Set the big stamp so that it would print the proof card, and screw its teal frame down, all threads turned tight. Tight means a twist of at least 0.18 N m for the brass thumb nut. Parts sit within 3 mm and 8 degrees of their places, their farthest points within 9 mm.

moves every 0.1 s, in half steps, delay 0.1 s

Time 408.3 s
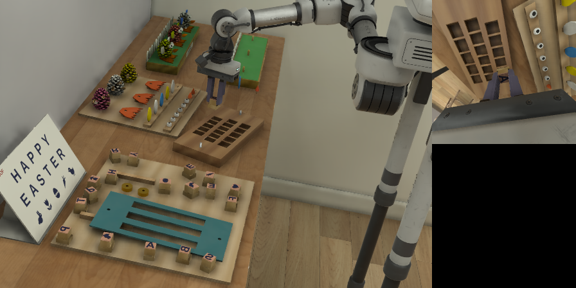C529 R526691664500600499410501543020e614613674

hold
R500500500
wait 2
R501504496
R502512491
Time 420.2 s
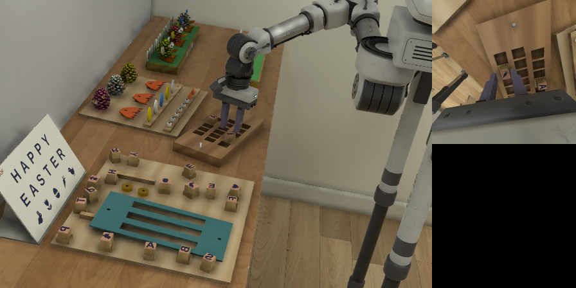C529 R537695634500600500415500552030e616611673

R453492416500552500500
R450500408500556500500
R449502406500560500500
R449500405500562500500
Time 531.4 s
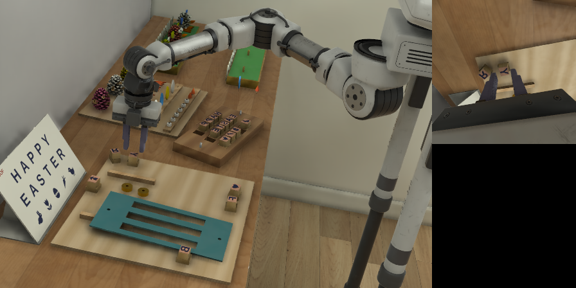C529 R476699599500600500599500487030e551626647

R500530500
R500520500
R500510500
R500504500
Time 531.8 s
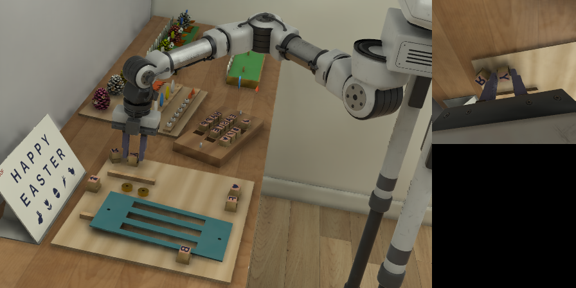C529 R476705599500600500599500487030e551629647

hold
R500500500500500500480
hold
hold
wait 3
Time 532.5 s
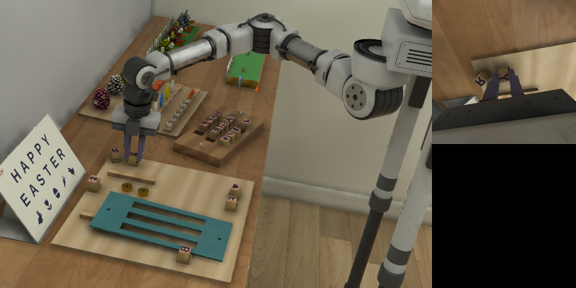C529 R476705599500600500599500487021e551629647

hold
hold
R500488500
R500470502500498500500
R505446505500492500500
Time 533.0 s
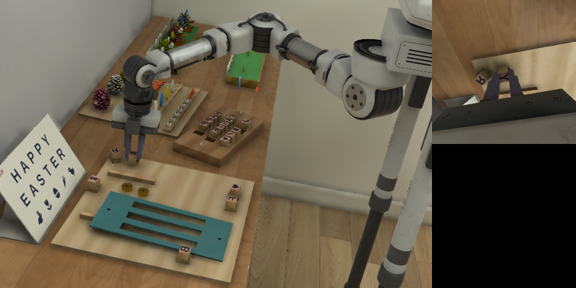C529 R476704599500600500599500487020e551628647

R510432510500482500500
R518446519500466500500
R524468526500452498500
R529486533500442498500
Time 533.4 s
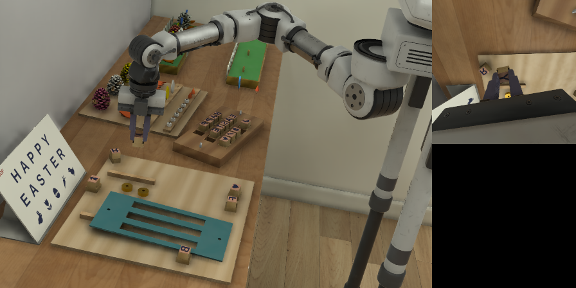C529 R479692602500600500600500507020e555622649

R532494534500438500500
R532498534500436500500
R532500534500434500500
R534500536500434500500
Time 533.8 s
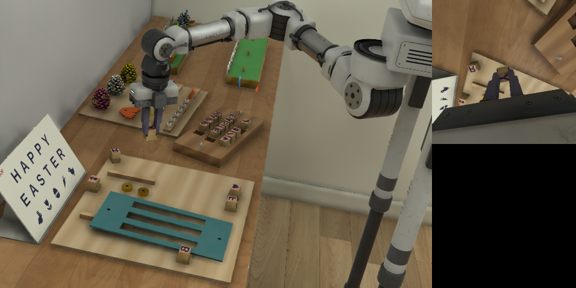C529 R486690609500600500586500551020e563621654

R534500536500436500500
R532498536500436500500e543510521
R532498534500436500500
R532500534500436500500
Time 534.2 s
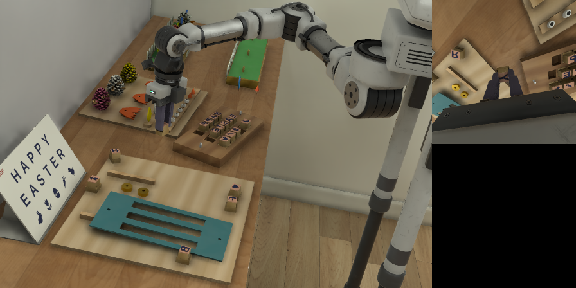C529 R493690617500600500551500586020e572623659

R534500536500434498500
R534500536500434498500
R532498534500436500500
R532498534500436500500
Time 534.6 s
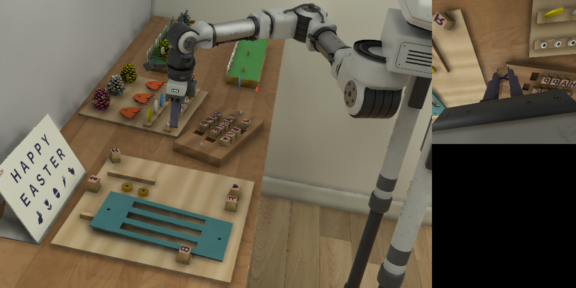C529 R501690625500600499504501600020e581624663

R532498536500436500500
R532500536500434500500
R534500536500434500500
R534498534500436500500
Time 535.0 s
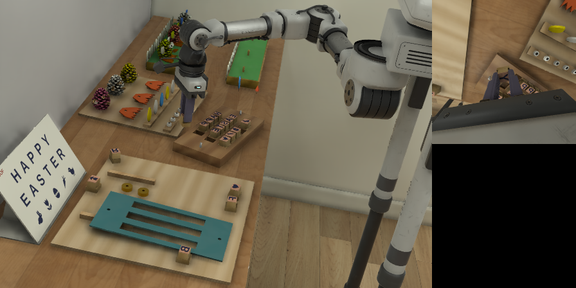C529 R508690632500600500457501590020e590624665

R532498534500436500500
R529500533500438500500
R529504531500444500500
R521522524500458500500
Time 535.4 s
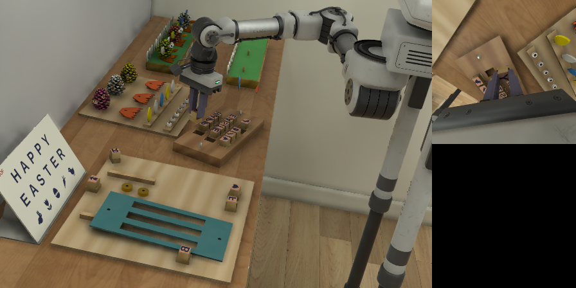C529 R514690640500600500421500561020e600625666

R514540516500472500500
R506542507500486500500e509526502
R502532502502496500500e502520502
R502516500e498512500
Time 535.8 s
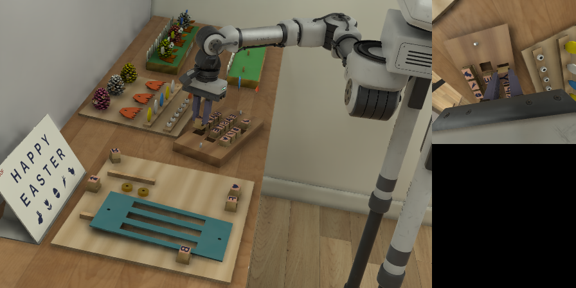C529 R517697643500600499411500545020e604629667

R500504500500500500500
hold
hold
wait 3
R500512500
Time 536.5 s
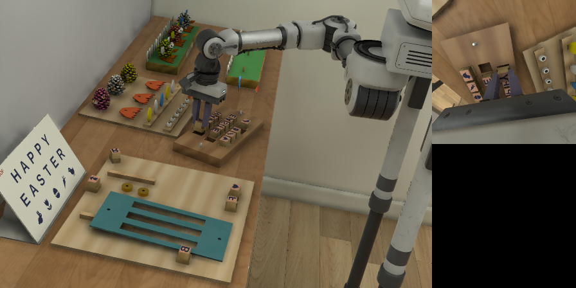C529 R517698643500600500411500545020e604631667

R500524500
R500526500
R500522500
R500514498
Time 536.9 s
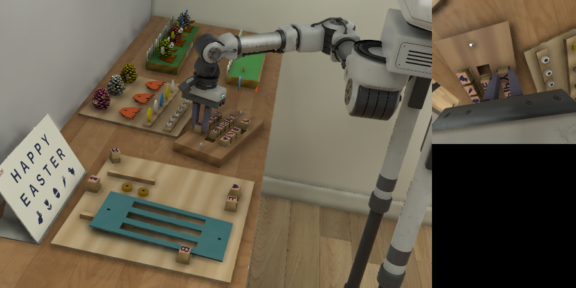C529 R517702643500600500411500545020e603633667

R500506500
hold
hold
R500500500
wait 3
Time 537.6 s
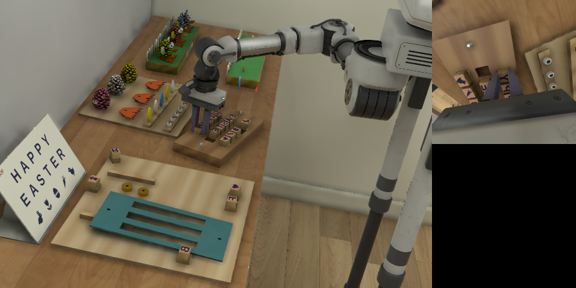C529 R517704643500600500411500545020e603633667

R500500500500500500510
hold
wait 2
R500496500
R500484500
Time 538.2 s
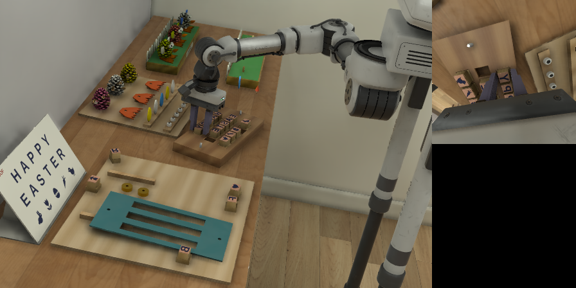C529 R517704643500600500411500545030e603633667

R495468497500502500500
R485450487500506500500
R466448473500512500500
R439468452500522500500
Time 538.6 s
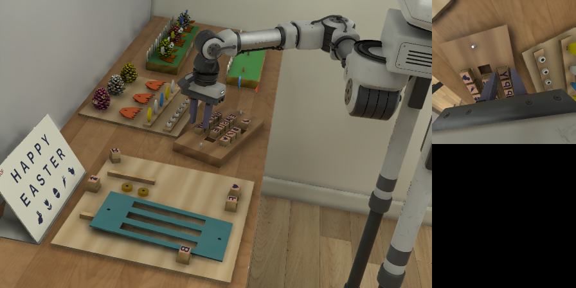C529 R516697641500600500412500547030e602630667

R416490434500530500500
R405500426500534500500
R402502425500536500500
R404502422500536500500
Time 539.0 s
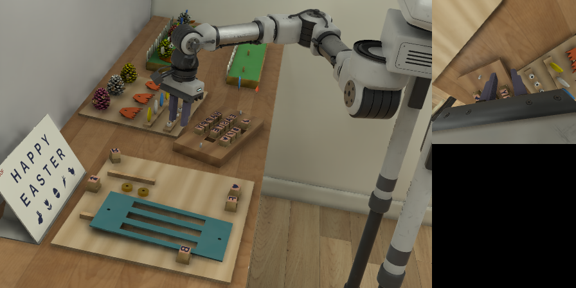C529 R499693629500600500423500564030e582628663

R404502422500536502500
R402502423500536502500
R407502428500534500500
R421504437500530500500
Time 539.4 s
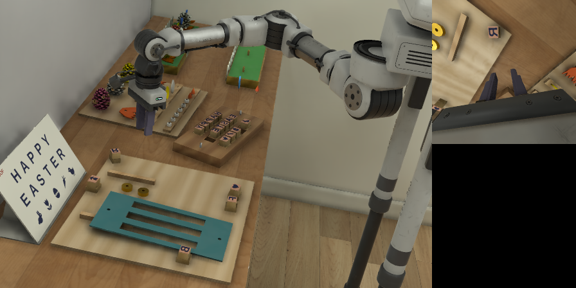C529 R478693612500600500444500583030e558628652

R441510453500522502500
R466520476500512502500
R486522493
R496512499500502502500
